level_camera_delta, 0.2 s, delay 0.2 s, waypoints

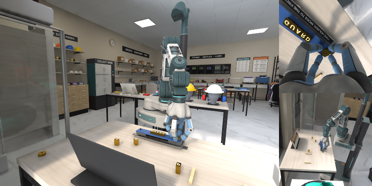R 180 271 587, 0 100 0, 84 0 -55, 33, tips 0 -26 158, 26 0 157, 0 26 158, -26 0 158. Base. Camera 324, 0 12 99, 100 -1 0

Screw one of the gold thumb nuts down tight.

R500500499500444500499t500500500i499500500m500500500r500500500 B500500500
